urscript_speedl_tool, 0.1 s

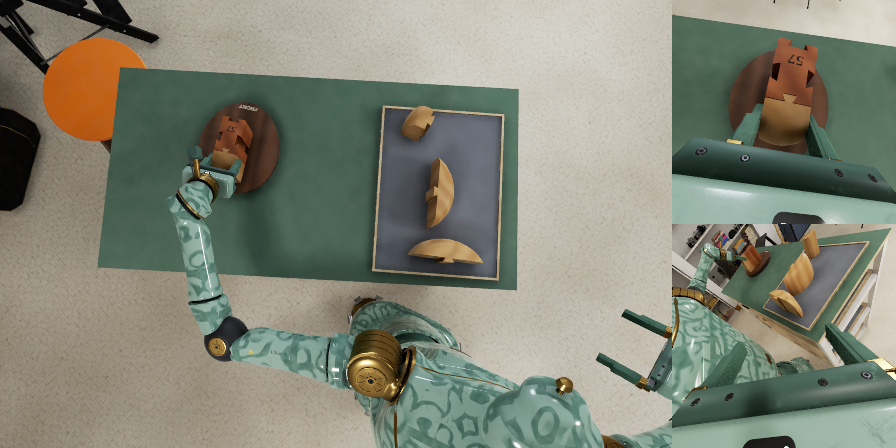R 565 884 -129, -71 52 47, 68 31 67, 110. L -267 1050 269, 15 75 64, 97 0 -23, 56. Base. Camera 1171, 1 99 11, 100 -1 0

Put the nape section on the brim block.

speedl(in_tool([0.000, 0.000, 0.000, 0.00, 0.00, 0.00]), a=5) # right
rq_move(0) # right
speedl(in_tool([-0.001, 0.001, 0.005, 0.00, 0.00, 0.00]), a=5) # left
rq_move(149) # left
set_base([0.000, 0.000, 0.00])
